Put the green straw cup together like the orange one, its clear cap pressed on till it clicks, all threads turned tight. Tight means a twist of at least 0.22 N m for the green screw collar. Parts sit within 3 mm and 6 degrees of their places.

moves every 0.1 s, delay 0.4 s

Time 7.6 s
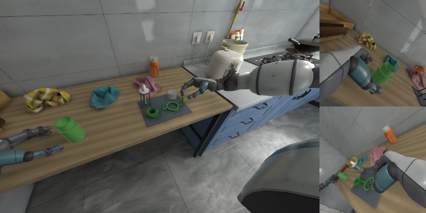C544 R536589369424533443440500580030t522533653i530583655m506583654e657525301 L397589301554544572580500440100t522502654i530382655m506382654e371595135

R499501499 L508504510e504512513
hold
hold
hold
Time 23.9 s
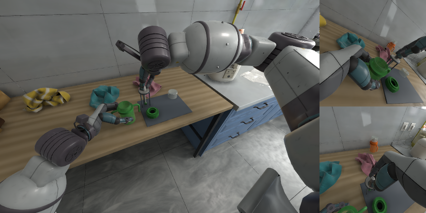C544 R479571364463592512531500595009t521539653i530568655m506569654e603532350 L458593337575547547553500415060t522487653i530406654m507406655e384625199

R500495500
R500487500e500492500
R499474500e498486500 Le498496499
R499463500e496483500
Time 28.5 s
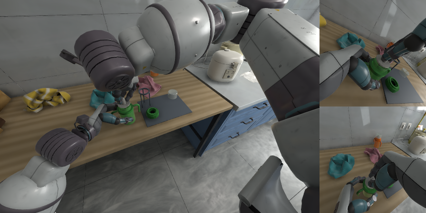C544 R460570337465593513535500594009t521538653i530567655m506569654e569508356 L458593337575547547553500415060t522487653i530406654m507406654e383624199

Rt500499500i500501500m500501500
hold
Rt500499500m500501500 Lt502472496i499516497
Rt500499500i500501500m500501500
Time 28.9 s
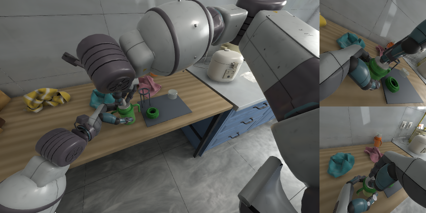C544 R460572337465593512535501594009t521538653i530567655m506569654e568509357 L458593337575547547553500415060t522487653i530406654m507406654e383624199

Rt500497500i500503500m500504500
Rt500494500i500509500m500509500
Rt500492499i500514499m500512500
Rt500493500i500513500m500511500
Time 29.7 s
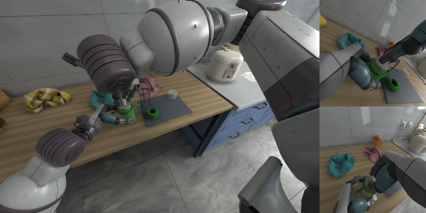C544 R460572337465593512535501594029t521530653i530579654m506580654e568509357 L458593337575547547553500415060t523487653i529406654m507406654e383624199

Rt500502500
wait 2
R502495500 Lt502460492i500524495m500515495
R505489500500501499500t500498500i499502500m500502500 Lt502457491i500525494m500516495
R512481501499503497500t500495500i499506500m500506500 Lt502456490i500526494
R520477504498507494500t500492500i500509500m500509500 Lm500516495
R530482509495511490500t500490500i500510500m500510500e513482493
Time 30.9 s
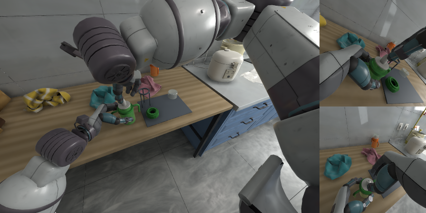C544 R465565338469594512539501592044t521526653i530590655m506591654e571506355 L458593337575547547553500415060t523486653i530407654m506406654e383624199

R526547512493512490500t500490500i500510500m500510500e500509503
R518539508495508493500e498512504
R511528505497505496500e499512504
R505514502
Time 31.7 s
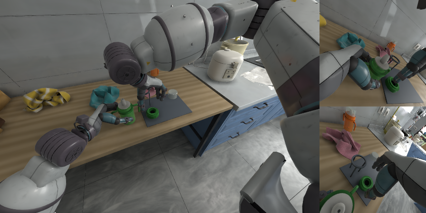C544 R488584346499600500567501574090t521503653i530614655m506614654e576504354 L458593337575547547553500415060t522486653i530407654m506406654e383624199

hold
R499504501
R499509501
R498516500
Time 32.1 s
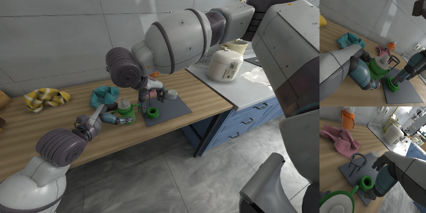C544 R489587346500600500568500573091t521502653i530614655m506614654e576505354 L458594337575547547553500415060t522486653i530407654m506406654e383624199

R498521500
R498523500e495509504
R499521501e492500501
R500515500e492492499
R500510500e495492499
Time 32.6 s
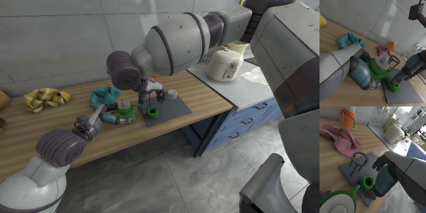C544 R489590347500600500568500573092t521502653i530614655m506614654e575507355 L458594337575547547553500415060t522486653i530407654m506406654e383624199

Re498494499
hold
hold
Rt500502500m500498500
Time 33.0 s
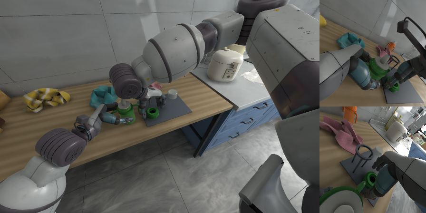C544 R489598346500600500568500573092t521502653i530614655m506614654e572508356 L458593337575547547553500415060t523486653i530407654m506406654e383624199

Rt500505500i500496500m500495500
Rm500495500
R500501500t500505500m500495500
Rt500504500i500496500m500495500
Rt500504500m500495500
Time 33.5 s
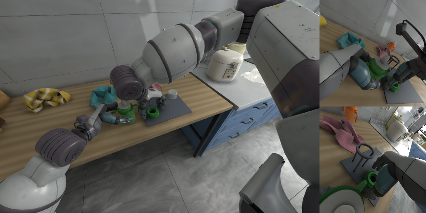C544 R488599347500600500568500573091t521502653i530614655m506614654e571506355 L458593337575547547553500415060t522486653i530407654m506406654e383624199

Rt500504500i500496500m500495500
Rt500504500i500496500m500495500
Rt500504500i500496500m500495500
Rt500504500i500496500m500495500
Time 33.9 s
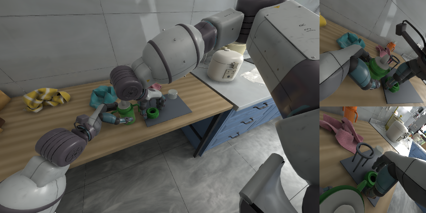C544 R488599346500600500568500573080t521508653i530610655m506607654e571506355 L458593337575547547553500415060t522486653i530407654m506406654e383624199

Rt500504500i500496500m500495500
Rt500504500i500495500m500495500
Rt500504500i500495500m500495500
Rt500499500i500495500m500501500
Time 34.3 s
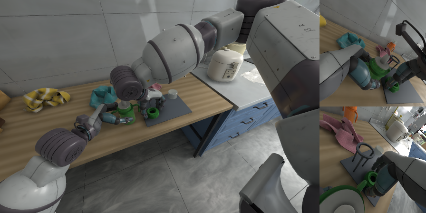C544 R488599346500600500568500573070t521513653i530604655m506601654e571506355 L458593337575547547553500415060t522486653i530407654m506406654e383624199

Ri500495500m500501500
Ri500495500
Rt500506500i500498500m500498500
Rt501516499i500493499m500495499
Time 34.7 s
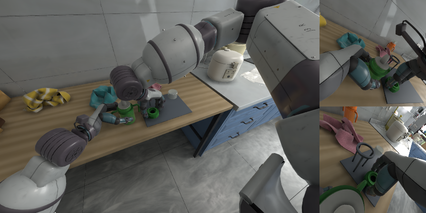C544 R488599346500600500568500573062t521516653i530600655m506597655e571506355 L458593337575547547553500415060t522486653i530407654m506406654e383624199

Rt502525497i500488498m500492498
Rt502524496i500485497m500492498
Rt502525496i500483497m500490498
hold
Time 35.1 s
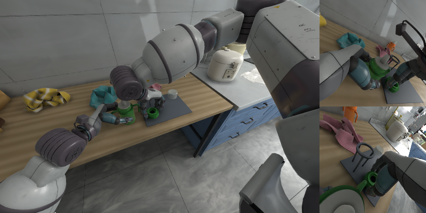C544 R488599346500600500568500573062t521514653i530595655m506597655e571506355 L458593337575547547553500415060t522486653i530407654m506406654e383624199

hold
R500494500
R500487499500499500500
R501474495499496501500
R502465489496490501500
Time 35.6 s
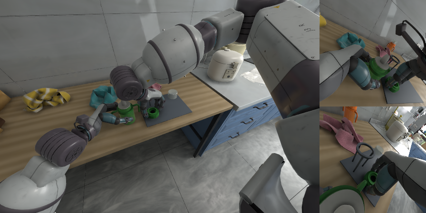C544 R488599346500600500568500573057t522518653i530595655m506595654e571506355 L458593337575547547553500415060t522486653i530407654m506406654e383624199

R503456480493481502500e531481488
R502453474490472503500e540482485
R497453470489462504500e543485483
R491457471489456504500e542501488
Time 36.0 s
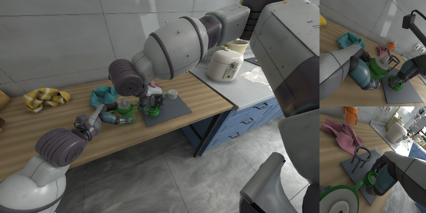C544 R489592345499600499566501575057t522518653i530595655m506595654e573504354 L458593337575547547553500415060t522486653i530407654m506406654e383624199

R484463477492452504500e533519495
R478468485494450505500e526531500
R470474493498450506500e518524501
R464480500502450507500e510517501
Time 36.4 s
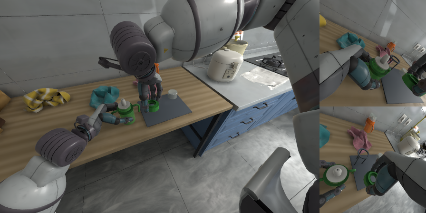C544 R488574334499599486528514595057t522518653i530595655m506595654e587497349 L457593337575547547553500415060t522486653i530407654m506406654e383624199

R458487507506452508500e503515503
R455495513508456509500e499516505
R459505517508465508500
R467514516507474507500
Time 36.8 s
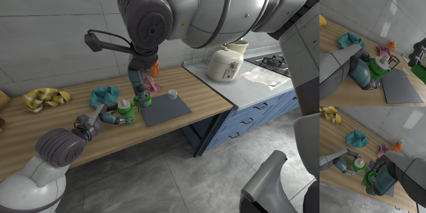C544 R479562328506598483462518591057t522518653i530595655m506595654e597505348 L457593337575547547553500415060t522486653i530407654m506406654e383624199

R479519511504484505500
R490520506
R496515503500498502500
R499510501
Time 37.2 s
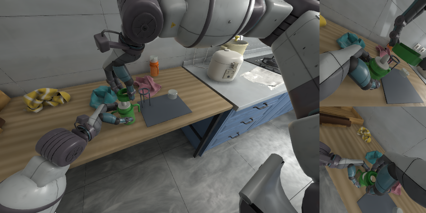C544 R463560334503600497418504557057t522518653i530595655m506595654e595510350 L458593337575547547553500415060t522486653i530407654m506406654e383624199

R499504501
R500502500
R500501500
hold
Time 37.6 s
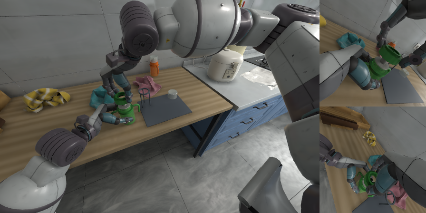C544 R459566336500600500413501548057t522518653i530595655m506595654e594515352 L458593337575547547553500415060t522486653i530407654m506406654e383624199

hold
R500502500501500500500
R499505500
R499509500501500500500
R499511501501500500500
R500512500e498501500
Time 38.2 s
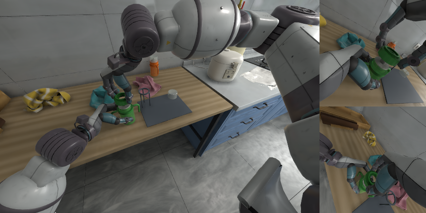C544 R459567336500600500412500548057t522518653i530595655m506595654e595516352 L458593337575547547553500415060t522486653i530407654m506406654e383624199

R500512500501500500500
R500512500t500525496i499483497m501491498
R500510500
R500508501
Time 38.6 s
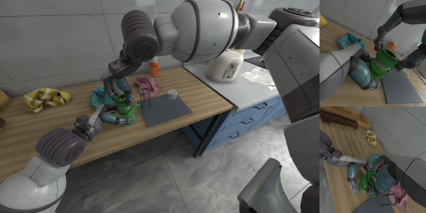C544 R459570336500600501412499548057t522518653i530595655m506595654e594518352 L458593337575547547553500415060t522486653i530407654m506406654e383624199

R500506500
hold
R500503501500502500500
R500503501500511499500
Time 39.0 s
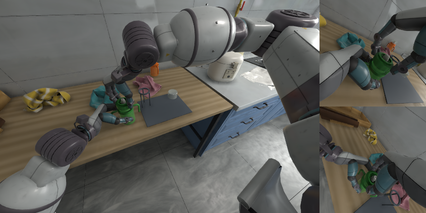C544 R458575336500600502412499548057t521518653i530595655m506595654e594519352 L458593337575547547553500415060t522486653i530407654m506406654e383624199

R500503501500523499500
R499504501500536499500e467490509
R499504501500546499500e450484510
R499504501501552499500t502525496e437482510
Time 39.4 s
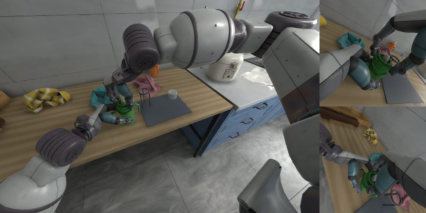C544 R458576336499600502413499549057t521518653i530595655m506595654e594519353 L458593337575547547553500415060t522486653i530407654m506406654e383624199

R499504501501556498500e430484509
R500504501501558498500e428484505
R500504500500559497500e429466496
R500503500500559497500e434442484
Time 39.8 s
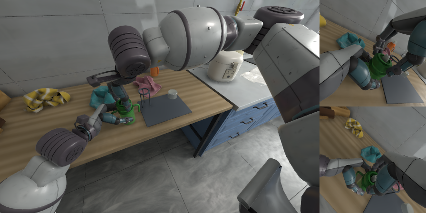C544 R458576336500600501442499581057t521518653i530595655m506595654e582516355 L457594337575547547553500415060t522486653i530407654m506406654e383624199

R500503500501559497500e441438478
R500503500501559498500e450455479
R501503501500559498500e462475485
R501503501499559499500t503525496e473492492
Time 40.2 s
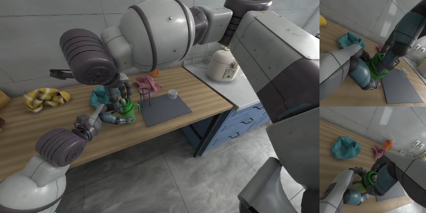C544 R458576337500600500516500599057t521518653i530595655m506596654e557507357 L458593337575547547553500415060t522486653i530407654m506406654e383624199

R501503500499559499500
R501503500499559499500e494509503
R501503500499559499500
R500503500499559499500
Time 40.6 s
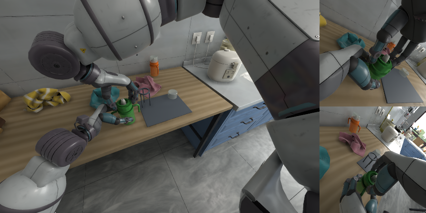C544 R459576337501600499582500557057t521518653i530595655m506596654e538488350 L458593337575547547553500415060t522486653i530407654m506406654e383624199

R500503500499558499500
R500503500499558499500
R500503500499559500500e543517510
R500503500499559500500e552521510
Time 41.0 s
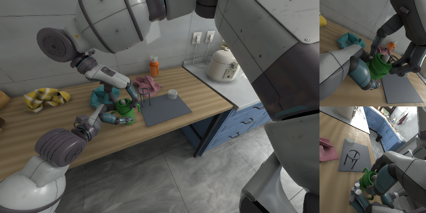C544 R459576337499600499598500479057t521518653i530595655m506595654e535490350 L457593337575547547553500415060t522486653i530407654m506406654e383624199

R501503500498559501500
R500503500499559501500e561518503
R500503499499559500500
R500503500499559501500
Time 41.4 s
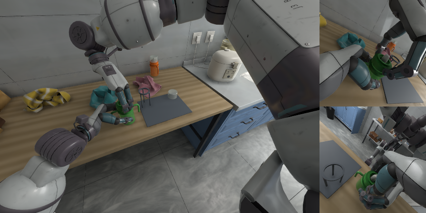C544 R459577337499600500553500415057t522518653i530595655m506595654e547494353 L457593337575547547553500415059t522486653i530407654m506406654e383624199

R500503500499559501500e555483483
R500503500500555501500
R499503500500550501500 Lt501457491i499526494
R499503500500544501500e519463477
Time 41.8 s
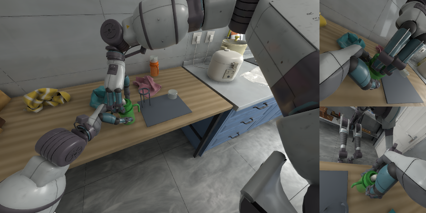C544 R459577336499600501476501403057t522518653i530595655m506595654e569500354 L457593337575547547553500415059t522486653i530407654m506406654e383624199

R500503501500536501500e514475483
R500503501500526501500t502519497i499488498m500493499e511492492
R500503501500515501500t501506500i500496500m500498500e508501498
Rt500499500i500501500m500501500
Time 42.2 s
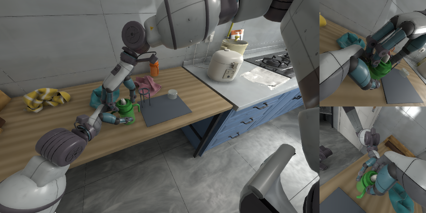C544 R459577336499600501416500446057t522518653i530595655m506595654e586490346 L457593337575547547553500415060t522486653i530406654m506406654e383624199

hold
Rm500501500
Rt500499500i500501500m500501500
Rt500497500i500503500m500503500
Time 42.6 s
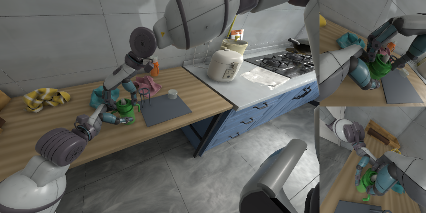C544 R459577336499600501402499481058t522517653i530595655m506596654e590483342 L458593337575547547553500415060t522486653i530406654m506406654e383624199

Rt500494500i500508500m500507500
Rt500492500i500511500m500509500
Rt500495500i499507500
Rt500498500
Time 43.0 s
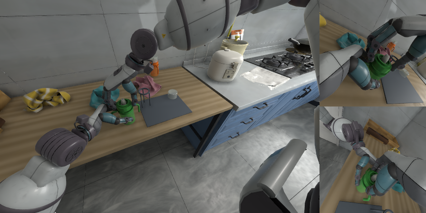C544 R459577336498600501402499482061t522515653i530597655m506597654e590484342 L458593337575547547553500415060t522486653i530407654m506406654e383624199

hold
hold
hold
R500500500500489500500t500501500
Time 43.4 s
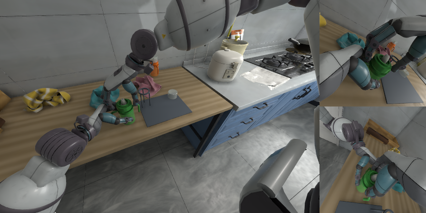C544 R459578336498600501402499482078t522508653i530607655m506606654e590484342 L458593337575547547553500415060t522486653i530407654m506406654e383624199

R500500500500478500500e504542518
R501501501500467500500
R501501502499462500500
R500500501499456500500
R500500501499450500500
R500500501499445500500e451519517
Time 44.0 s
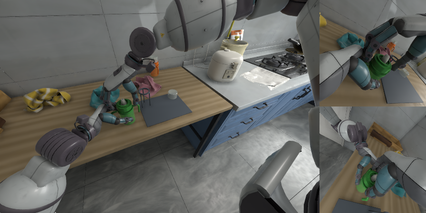C544 R459577336498600502404499473078t522508653i529607655m506607654e591491345 L458593337575547547553500415060t522486653i530406654m506406654e383624199

R499501501499444500500
R498500500500443500500e440504510
R499500501500443499500
R499500501500443499500
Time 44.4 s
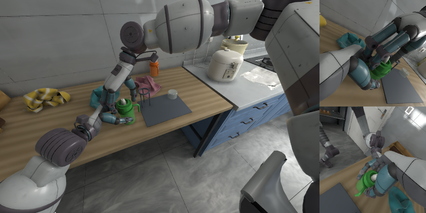C544 R459577336498600501438499421078t522509653i529607655m506607654e583506353 L458593337575547547553500415060t522486653i530407654m506406654e383624199

R499501501500443499500e447501501
R498501501501443499500
R498500500502443499500e455476491
R498500500501443499500e459457484
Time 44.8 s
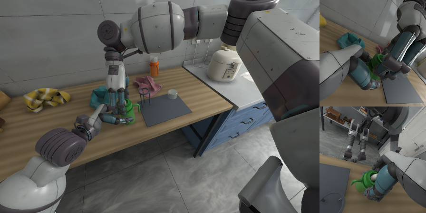C544 R459577336496600499502499400078t522509653i529607655m506607654e562509357 L458593337575547547553500415060t522486653i530407654m506406654e383624199

R498498500501443499500e468454482
R498499500501443500500e477458482 L500501500500500501500
R499500500502443500500e488468486
R499499501502443500500e499477491
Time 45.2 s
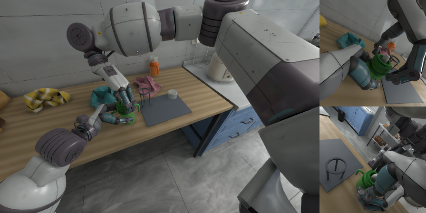C544 R459578337498600497578500437078t522509653i529607655m506607654e544508356 L458593337575547547553500415060t522486653i530407654m506406654e383624199

R500500500501444500500
R499500500501444501500e520491499
R500500500501443501500
R500499499501443501500
